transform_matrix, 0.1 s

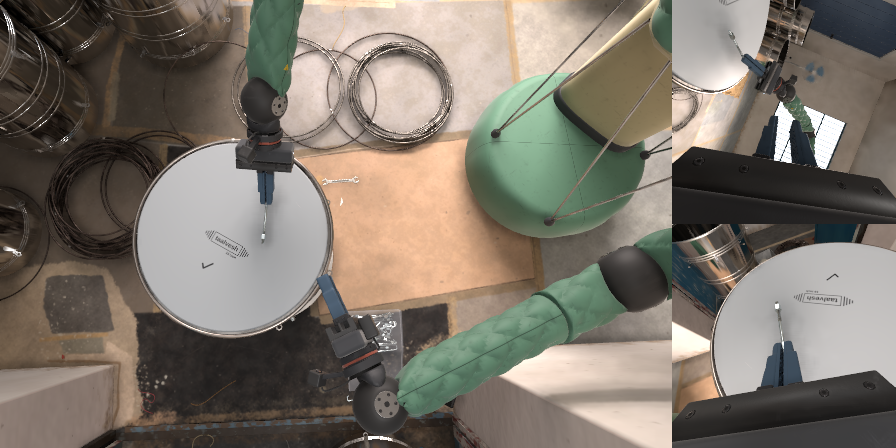R 774 -470 603, 59 47 -65, 62 -79 0, 2. L 822 -248 773, -38 -91 -16, 7 -20 98, 18. Camera 827 -228 1534, -12 -10 -99, -68 74 1
right matrix: 0.515 0.618 0.594 0.774 0.404 -0.786 0.468 -0.470 0.756 -0.001 -0.655 0.603; gripper: 0.002
left matrix: 0.921 0.069 -0.384 0.822 -0.365 -0.196 -0.910 -0.248 -0.138 0.978 -0.155 0.773; gripper: 0.018

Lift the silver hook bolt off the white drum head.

right matrix: 0.487 0.685 0.542 0.770 0.446 -0.729 0.519 -0.469 0.750 -0.011 -0.661 0.646; gripper: 0.000
left matrix: 0.921 0.070 -0.384 0.822 -0.365 -0.197 -0.910 -0.248 -0.140 0.978 -0.155 0.773
